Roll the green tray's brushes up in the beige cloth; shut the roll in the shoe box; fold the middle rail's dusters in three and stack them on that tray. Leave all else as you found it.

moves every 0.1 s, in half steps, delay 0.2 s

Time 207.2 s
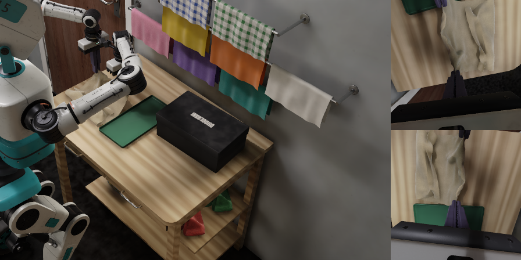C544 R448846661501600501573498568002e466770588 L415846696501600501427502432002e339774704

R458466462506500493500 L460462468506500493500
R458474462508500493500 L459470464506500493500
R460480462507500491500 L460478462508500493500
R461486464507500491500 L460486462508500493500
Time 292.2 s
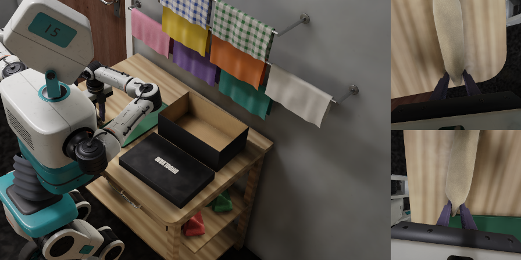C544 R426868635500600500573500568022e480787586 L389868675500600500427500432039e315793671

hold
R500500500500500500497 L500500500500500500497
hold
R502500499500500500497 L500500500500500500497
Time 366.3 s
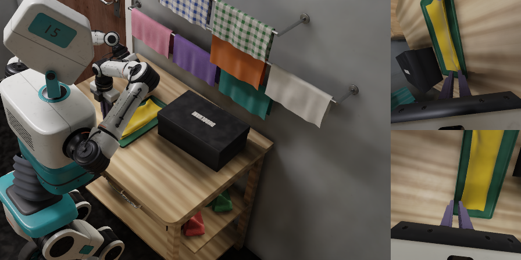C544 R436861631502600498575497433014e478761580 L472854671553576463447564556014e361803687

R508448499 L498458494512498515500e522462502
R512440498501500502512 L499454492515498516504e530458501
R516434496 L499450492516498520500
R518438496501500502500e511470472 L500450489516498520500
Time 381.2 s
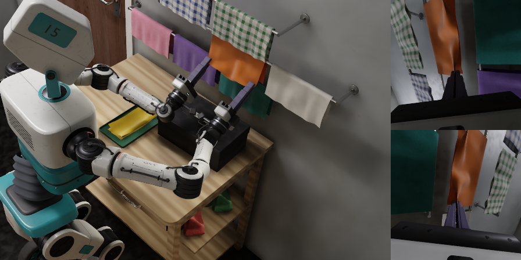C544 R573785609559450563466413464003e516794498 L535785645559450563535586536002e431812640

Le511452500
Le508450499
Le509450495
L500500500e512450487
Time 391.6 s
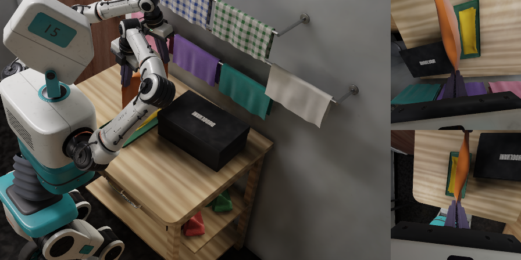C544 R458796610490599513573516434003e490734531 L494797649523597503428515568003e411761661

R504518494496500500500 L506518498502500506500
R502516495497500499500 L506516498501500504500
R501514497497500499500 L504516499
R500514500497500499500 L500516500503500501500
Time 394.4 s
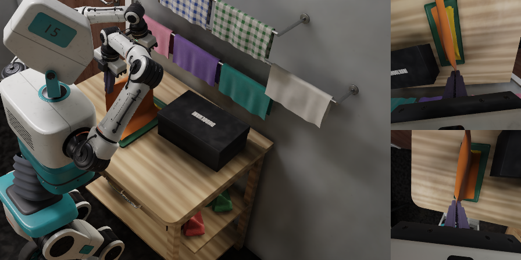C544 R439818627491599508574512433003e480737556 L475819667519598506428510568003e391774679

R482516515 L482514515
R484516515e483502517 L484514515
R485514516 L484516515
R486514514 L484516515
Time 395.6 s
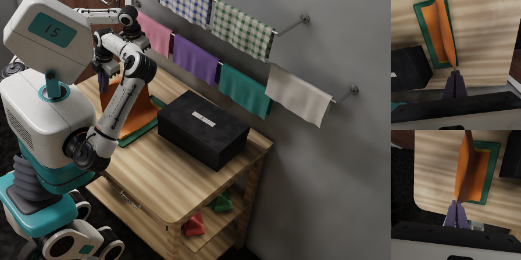C544 R433823632491599508574512433003e475739563 L469824672519598506428510568003e385778682

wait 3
R506500498499500498500 L504500500499498503500
R509502496497500497500 L508500499500498506500
R511504494 L511502496501500508500
R511504494497500499500 L511504496502500506500
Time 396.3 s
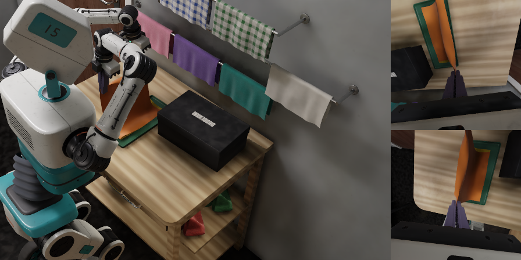C544 R434823632492599508574511433003e475739563 L470824672518598506427509567003e387778682

R512504491 L511506494501498504500
R512506491499500498500 L511506494
R513510489 L512510491501500502500
R513512489 L511512489
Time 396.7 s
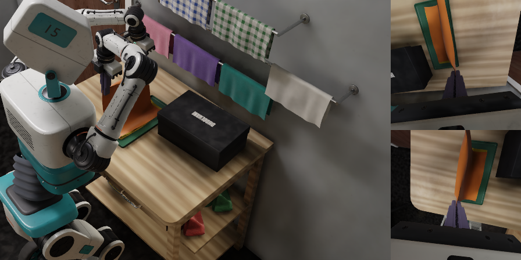C544 R436824630493600506574510433003e477739562 L472825671514599507426506567003e391777680

R514516486 L513514489
R514518486 L515518488e513502495
R514522486 L516522485e515504494
R516524485 L518524485e517508494
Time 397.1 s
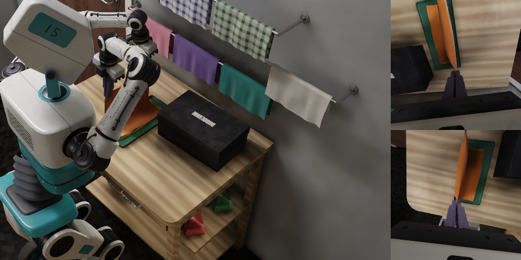C544 R439827628493600506574509433003e479739560 L475828669513599507426505567003e394778679

R518524487 L516524485e517510494
R516524485 L516524485e517510494
R516522485 L518524485e512506493
R516522485e508500493 L516522485e514506492
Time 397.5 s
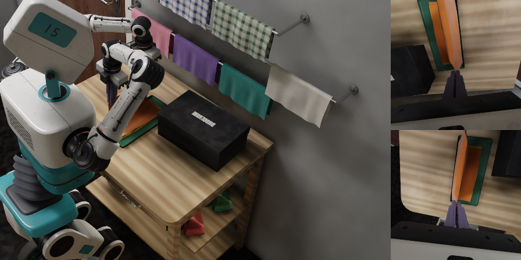C544 R443832625493600506574509433003e482740559 L478833666513599507426505567003e398780678

R516522485e506500493 L516520485
R516520485 L516522485
R516522485 L516524485
R516522485 L516522485
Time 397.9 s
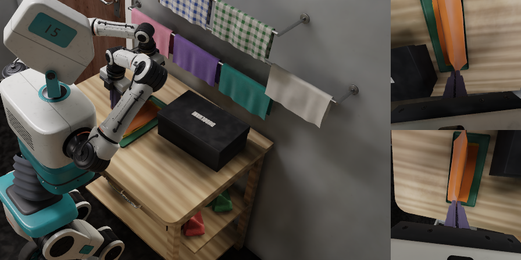C544 R446837622493600506574509433003e485741557 L482838662513599507426505567003e401782676

R515524484 L516522485
R516522485 L516522485
R516520485 L516520485
R515518488 L514518486
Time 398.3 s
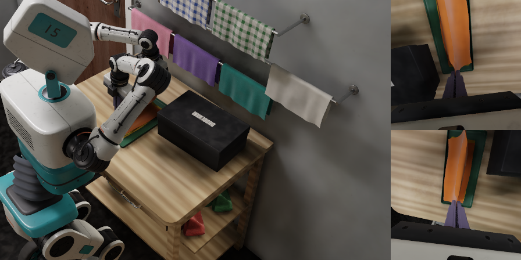C544 R450842618493600506574509433003e488742555 L485843659513599507426505567003e405784674

R513516489 L513516489
R513514489 L513514489
R511512489 L511512489
R508508493 L510508492
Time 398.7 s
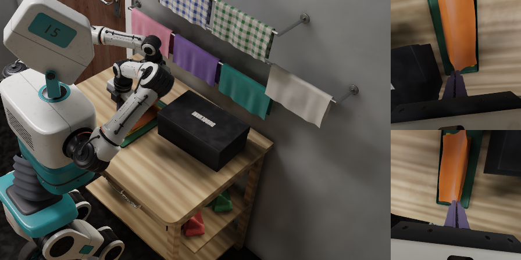C544 R453846616493600506574509433003e490743553 L488847657513599507426505567003e408786672

R506506493 L506506493
R506506493 L505506496
R505504496 L503504497
hold
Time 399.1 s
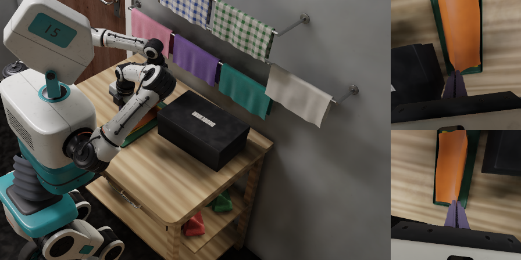C544 R455848614493600506574509433003e491744552 L490849655513599507426505567003e409787671

hold
hold
R496490501e492492501 L499488503
R493478505e489488500 L495478504
R492474507 L494472507
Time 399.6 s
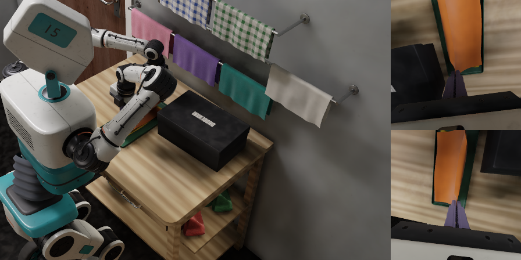C544 R455848614493600506574509433003e491743552 L491849654513599507426505567003e409787671

R492476507 L494474507
R492476507 L494474507
R493476505 L493474505
R492476507 L493474505
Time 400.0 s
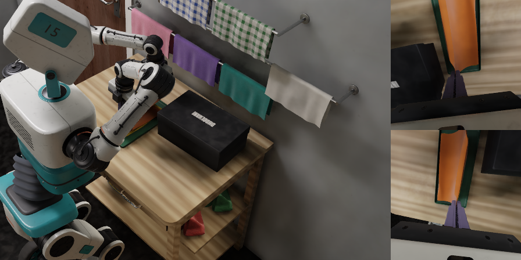C544 R453843615493600506574509433003e489741552 L489843656513599507426505567003e408784672

R492474507 L494474507
R492476507 L494476507
R493476505497500499500 L495476504e496482500
R494476507 L495474504
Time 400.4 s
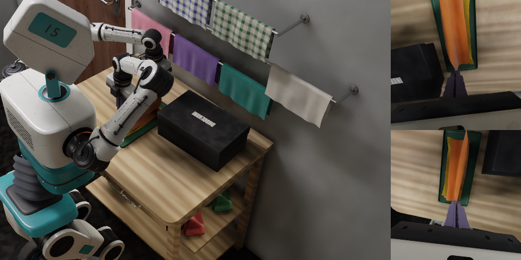C544 R452837617493600506574509433003e488740551 L488838657513599507426505567003e407781672

R494478507 L494476507
R495486504 L495486504
hold
hold
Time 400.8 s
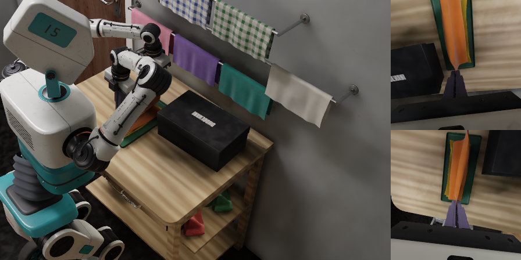C544 R450832618494600505574508433003e487739552 L487833658513599507426505567003e406778672

hold
hold
hold
hold
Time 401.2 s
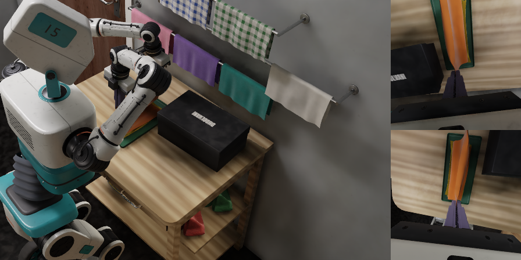C544 R450832618494600505574508433003e487739552 L487832658513599507426505567003e406778672

hold
R500502500
R505508496e500498496 L504510499500502500500
R508516493503498501500e503500492 L509518495
R510520492 L508522493
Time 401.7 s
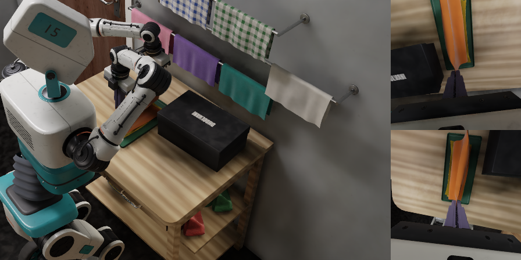C544 R450832618494600505574508433003e487739552 L487832658513599507426505567003e406779672

R511520489 L508522493
R510518492 L508522493
R508518493 L508522493
R508518493 L508520493
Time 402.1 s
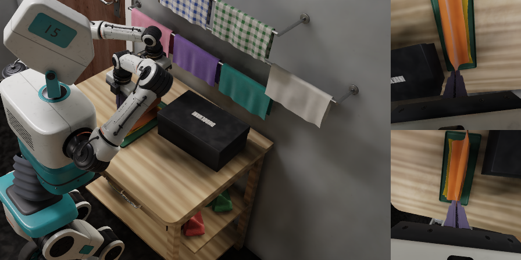C544 R452837616493600506574509434003e489740550 L489837657513599507427505568003e408781671

R510518492 L506518493
R508518493 L506518493
R506516493 L508518493
R506516493499500498500 L509518495
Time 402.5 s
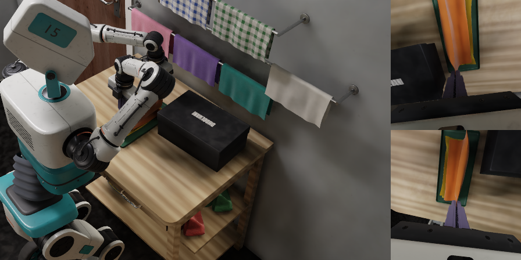C544 R454841614493600506574509434003e490741550 L490842655513599507427505568003e409783671

R508516493 L507516495
R507516495499500498500 L504516494
R505514496 L504514494
R503508497497500499500 L503510497
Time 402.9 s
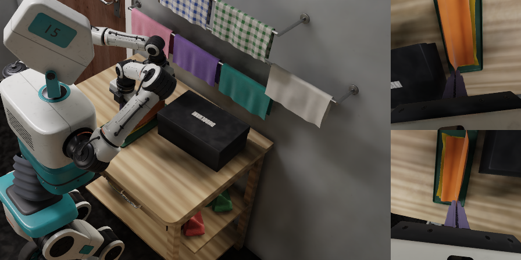C544 R456844613494600506575508434003e491742550 L492845654513599507427505568003e411785670

hold
R500500500
hold
R498500501
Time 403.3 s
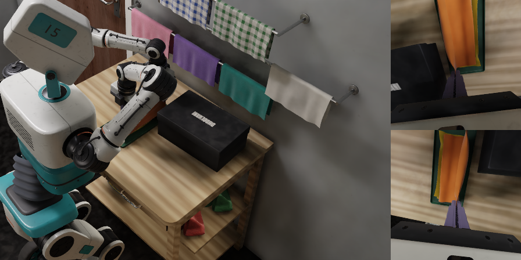C544 R456846612495600505575507434003e491743551 L492847653513599507427505568003e411786670

R493504505499502498500 L496502506497500497500
R489506511497502497500 L489504511491502493500
R488508513496502495500e476496528 L484506515488502490500e457508533
R487510511496500495500e476496526 L485506512489502487500
R487510511496500495500 L486508509489502487500
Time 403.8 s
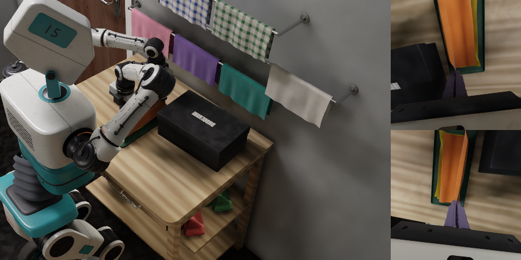C544 R455847614496600503574505433003e488742555 L491848655517598502427511568003e406787674

R487510511496500495500 L487510511487502488500
R487512511496500495500 L488510513486502486500
R487514511496500495500 L487512511485504484500
R489516511496500495500 L487512511485504484500
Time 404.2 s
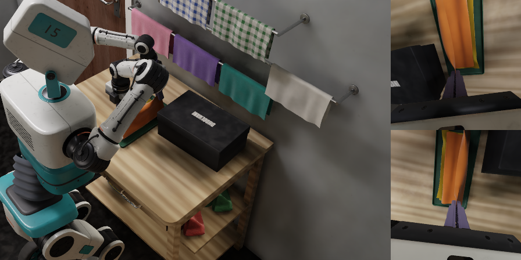C544 R452849616500600500574500433003e483743561 L488850657527596493430524567003e395792680

R489518511495500493500 L489516511485504484500
R489518511493500494500 L491516510485502484500
R489518511494500496500 L488516509485502484500
R492518507496500495500 L490514508485504484500
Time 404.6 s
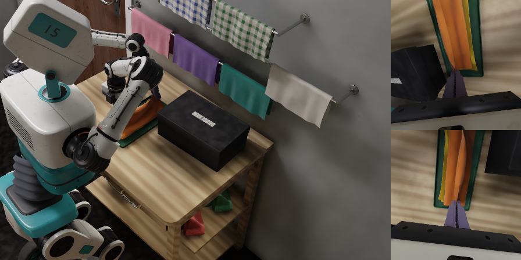C544 R449853619505600496574494433003e478745568 L485853659538591483436539566003e384798684

R492516507495500493500e486514525 L492514507486504486500
R492516507495500493500e490520525 L494514507486502486500
R494518507496500495500e493522522 L494514507488502485500
R494516507496500495500e493524522 L493514505489502487500
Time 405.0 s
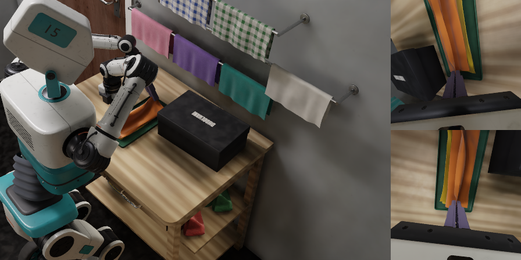C544 R447856620509599492574488433003e475749573 L483855661547584473442553562003e376804685

R495514504496500495500e493522520 L493512505489502489500
R497510503497500497500e494514513 L497508503493502492500
Re498506505
R500500500
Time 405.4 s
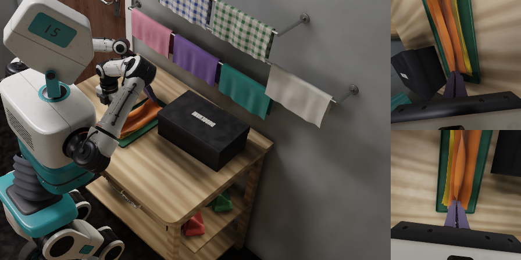C544 R446860622512599489573483434003e474753577 L482859662554577465448563558003e370809685

L500500500
hold
R500500500500500500511 L500500500500500500511
Re504504500
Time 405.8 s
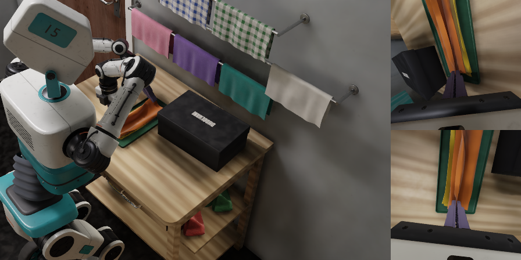C544 R446860622513599489573483434003e474753577 L482858662554576465449563558003e370809685

R500498500e509508501 L499498503
R499498503e511510500 L497498503
R497500503e511514502 L497496503
R495500504503500501500 L497496503
R495500504 L495496504
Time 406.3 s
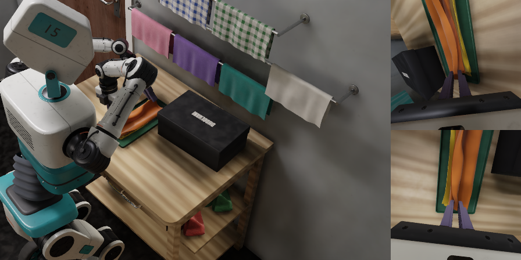C544 R446860622513599489573483434014e476756577 L481858663554576465449563558014e369808685

R492500507503498503500 L490496508
R485500512504500505500 L487496511
R482500515504500505500 L482494515501498502500
R477500519504500505500 L477494519
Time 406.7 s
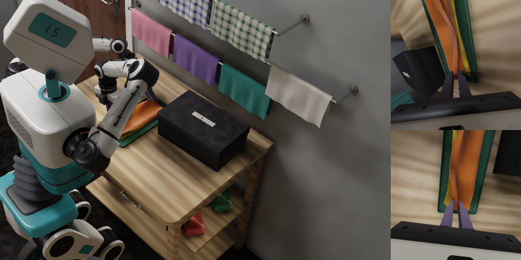C544 R444860623511599491574486434014e477756577 L480857664555576465449563558014e368808686

R478498521505500507500 L477492524501500502500
R480498520507500506500 L478492521500500504500
R484496515506500504500 L482490515
R488496509504500505500 L487488511501500504500
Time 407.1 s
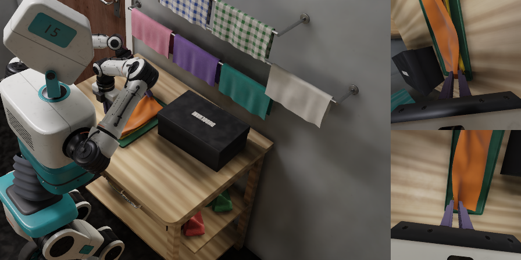C544 R440859627507600494574491433014e476758579 L475856669554577466448562558014e364807686

R496490506504500505500 L493484505504500505500
R501484502504500505504 L498478501505500507504e510480503
R504472500503500503500 L499472496505500509500e514472503
R507460502503500503507 L498464494508498510508
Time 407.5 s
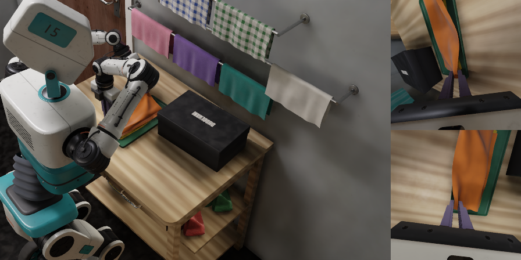C544 R438858629503600497574496433014e478757577 L473853671551579467445560559014e364804687

R511450500 L497458493509498514500
R514444497501500502512e509474473 L499454492510498515512
R516438496501500502500e510470469 L500448489512498515500
R518440496501500502500 L500450489512498515500
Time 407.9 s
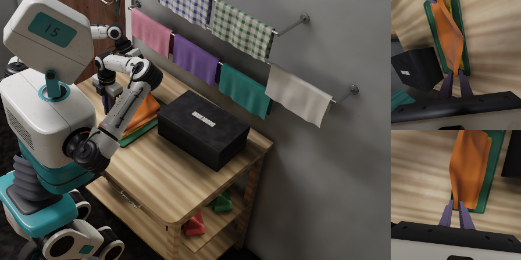C544 R440848629501600499574499433026e480752572 L472844669544585473440551561026e369797687

R511462496 L502468493
R506488498500500500500 L501490497
L500500500500500500500
hold
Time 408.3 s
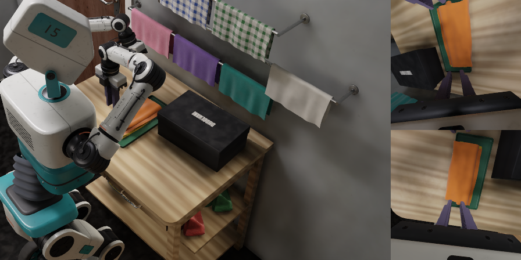C544 R443838628500600500574500433026e482749568 L473836667537590479435542564026e374792686

R500500500 B500500501
L500500500 B500500509
B500500525
R498500501 L496500501 B500500542
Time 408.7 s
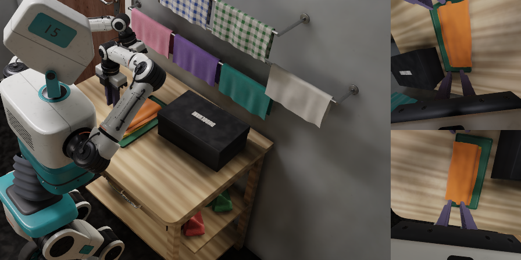C544 R442838629500600500574500433026e482749569 L472836668537590479435542563026e373792686

B500500556
R498500501 B500500563
R498500501 B500500564
L500500500 B500500559
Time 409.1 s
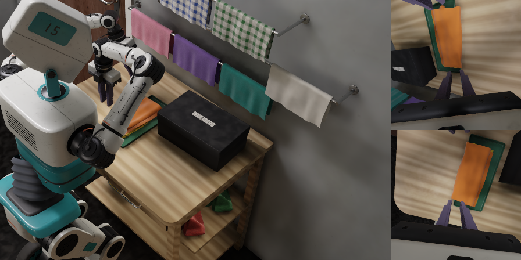C544 R432838635500600500583500444026e479749583 L456836678540590484427542554026e352792682

B500500549
B500500535
R502500499 B500500518
L502500499
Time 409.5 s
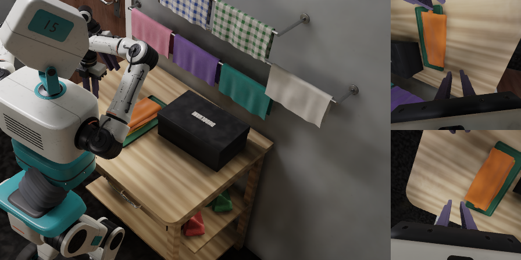C544 R418838640500600500591500459026e473749596 L435836687542590491419542541026e334792674

L504500500
R502500499
L500500500
hold
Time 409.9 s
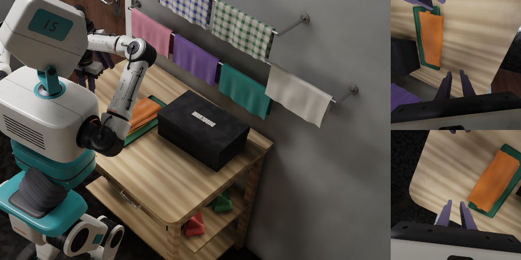C544 R417838641500600500592500460026e473749596 L433836687542590492418542540026e333792674

hold
R507512497496504495500 L519512493498504501500
R514522492494508489503 L536524487498510501504
R518528491491510488500 L543530484497512503500
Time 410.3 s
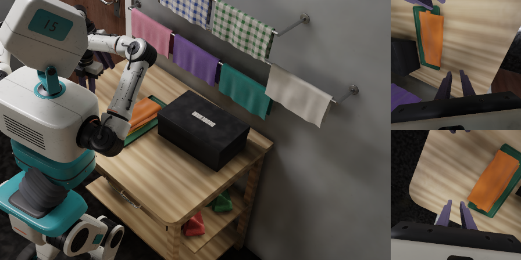C544 R417839640502600499591498459026e473750597 L434837687542590491419542540026e335792674

R518526491491512488505 L542530482497510503505
R518526491493512488500 L542530482498510501500
R518526491493510488500 L542528482498510501500
R516526492491510488500 L543528484496510501500
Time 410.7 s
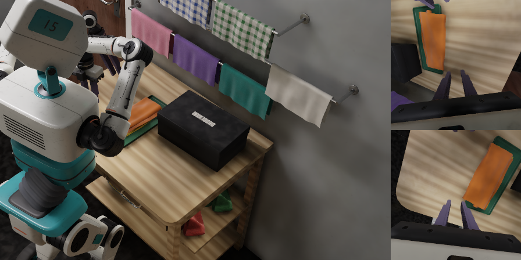C544 R421845638510599493587487452031e469751599 L444843683540591486422542546031e345795675

R518526491491510488504 L543528484496510501504
R518526491493510488500 L541528484498510501500
R516526492493510488500 L540528483498510501500e545506494
R516524492493510488500e487522516 L540528483498510501500
